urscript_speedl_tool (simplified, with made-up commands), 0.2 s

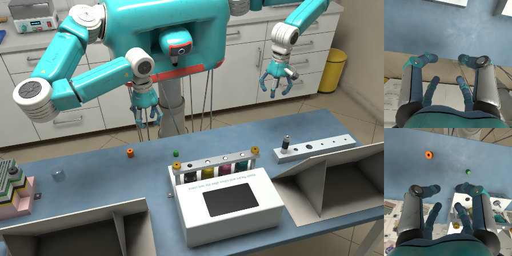R -160 633 781, -1 100 0, 92 1 -39, 42, tips 0 -28 123, 28 0 123, 0 28 123, -27 0 123. L 295 632 946, 0 100 0, -38 0 -93, 55, tips 0 34 123, 34 0 123, 0 -34 123, -34 0 123. Base. Camera 838, -1 65 76, 100 2 0

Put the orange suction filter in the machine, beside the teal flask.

right: speedl(in_tool([-0.001, -0.032, 0.043, 0.00, 0.00, 0.02]), a=5)
right: rq_move(169)
right: set_thumb([0.000, 0.000, 0.000])
right: set_index([0.000, 0.000, 0.000])
right: set_middle([0.000, 0.000, 0.000])
right: set_ring([0.000, 0.000, 0.000])
left: speedl(in_tool([0.000, 0.000, 0.000, 0.00, 0.00, 0.00]), a=5)
left: rq_move(144)
left: set_thumb([0.000, 0.000, 0.000])
left: set_index([0.000, 0.000, 0.000])
left: set_middle([0.000, 0.000, 0.000])
left: set_ring([0.000, 0.000, 0.000])
set_base([-0.004, 0.000, 0.00])
